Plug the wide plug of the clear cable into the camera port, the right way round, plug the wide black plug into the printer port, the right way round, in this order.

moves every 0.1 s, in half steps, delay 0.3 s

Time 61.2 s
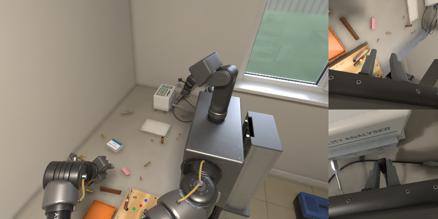C537 R536721578457589514531500595015e606638526 L447668364525577559572444542030e447627265

hold
R498500499
R496500501498502499500
R495500503
R493502504
R493502504
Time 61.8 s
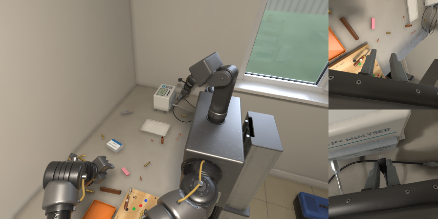C537 R536721578457589514531500595015e606638526 L447668364525577559572444542030e447627265

R491500503
R491498503
R491498503
R488500505
R486500504
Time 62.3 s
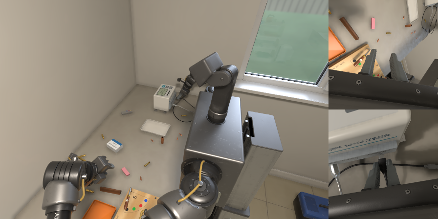C537 R534721579458589514532500595015e604638527 L447668364525577559572444542030e447627265

R484500506
R481500507501500502500
R479500508
R476500510
R472500510
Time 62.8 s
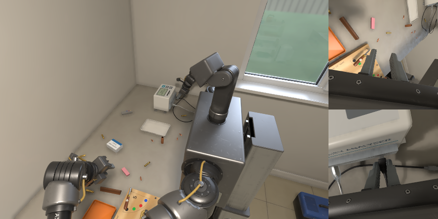C537 R533721580458590514532500595015e602637528 L447667364524577559572444542030e447627265

R474500509 L496502501
R472500510
R467500511
R462500514
R495504503500500500500 B500500500
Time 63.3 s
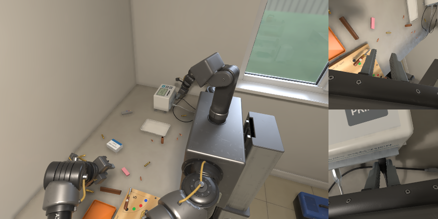C537 R532721580459590513532501595015e600636529 L447667364524577560572444542030e447627265

R495502503501500504500
R493502502503500505500
hold
R493502504 L499500502
hold
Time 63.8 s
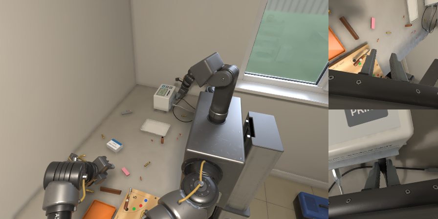C537 R532721580459590513532501595015e600636529 L447668364525577559572444542030e447627264

R493500502
R498500501501500502500
R502500501
R504500499501500502500
hold
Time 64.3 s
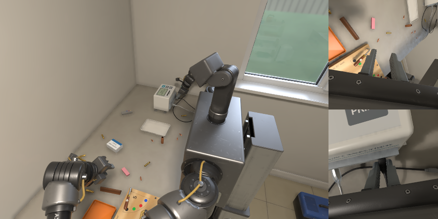C537 R532721580459590513532501595015e601636529 L447668364525577559572444542030e447627265

hold
hold
R502498499500500500515
hold
R502498499
hold
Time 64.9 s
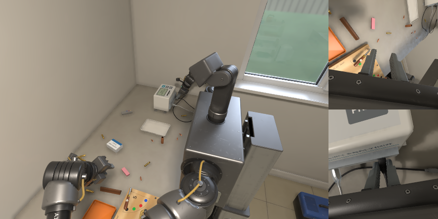C537 R532721580457589514532500595015e602637528 L447668365525577559572444542030e447627265

R502492499 L501500498
R512472495
R529448488
R544426473501500502500e560508468
R554418460503500505500e574510455
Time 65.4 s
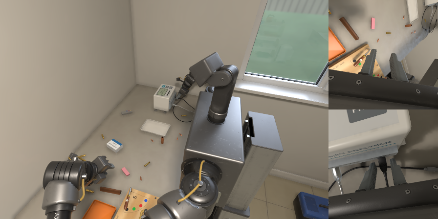C537 R533720580457589514532500595030e603637528 L447668365525577559572444542030e447627265

R559416449502498507500e579510446
R560422447502498509500
R555430450502500509500e569492445
R544442457502500507500e556478454
R533456466e541476462
